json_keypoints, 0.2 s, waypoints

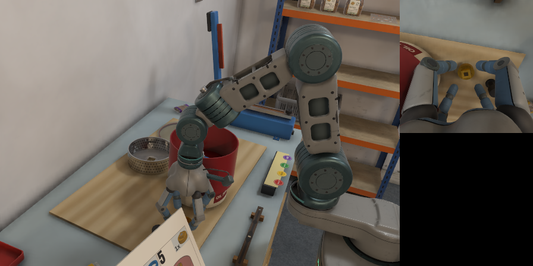R 515 82 51, 1 0 -100, 65 76 1, 64, tips 0 -41 157, 41 0 157, 0 41 157, -42 0 157. Base. Camera 272 756 695, 28 -83 -49, -93 -36 9
{"arm": {"points": [514.7, 81.5, 170.7, 488.2, 50.0, 50.5, 542.5, 113.7, 50.9], "thumb": [0.0, -41.3, 157.4], "index": [41.3, 0.0, 157.2], "middle": [0.0, 41.4, 157.3], "ring": [-41.9, 0.0, 157.4]}, "base": [0.0, 0.0, 0.000]}

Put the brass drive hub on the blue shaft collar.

{"arm": {"points": [515.8, 81.3, 151.7, 492.2, 53.3, 31.5, 540.4, 109.9, 31.9], "thumb": [0.0, -36.3, 157.4], "index": [37.2, 0.0, 157.3], "middle": [0.0, 37.2, 157.4], "ring": [-37.7, 0.0, 157.5]}, "base": [0.1, 0.0, 0.000]}
